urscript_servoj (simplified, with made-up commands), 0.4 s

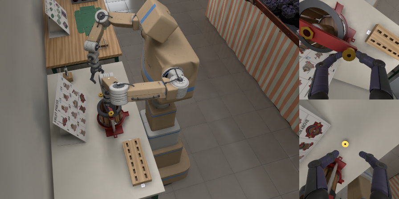R joints 90 36 -124 92 -56 -1 -71, 388 -315 160, 0 0 -100, -81 -59 1, 52, tips 0 -35 146, 0 34 146. L joints 95 1 -112 90 -68 5 119, 359 73 230, 0 0 -100, -50 87 0, 29, tips 0 23 145, 0 -23 146. Torso joints 660. Base. Camera 419 1066 1537, -19 -61 -77, -96 28 1
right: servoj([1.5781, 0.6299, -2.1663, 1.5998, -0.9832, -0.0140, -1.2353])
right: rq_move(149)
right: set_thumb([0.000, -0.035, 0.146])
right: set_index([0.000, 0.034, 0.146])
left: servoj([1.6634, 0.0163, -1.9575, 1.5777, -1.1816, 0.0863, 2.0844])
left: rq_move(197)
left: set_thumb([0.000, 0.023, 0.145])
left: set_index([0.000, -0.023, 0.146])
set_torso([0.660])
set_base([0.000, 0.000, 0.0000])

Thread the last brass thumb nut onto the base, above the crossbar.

right: servoj([1.3845, 0.5183, -2.1645, 1.3835, -0.8607, -0.0450, -1.5874])
right: rq_move(148)
right: set_thumb([0.000, -0.036, 0.146])
right: set_index([0.000, 0.035, 0.146])
left: servoj([1.6616, 0.0147, -1.9586, 1.5752, -1.1806, 0.0861, 2.0837])
left: rq_move(227)
left: set_thumb([0.000, 0.003, 0.137])
left: set_index([0.000, 0.008, 0.132])
set_base([0.000, 0.000, 0.0002])
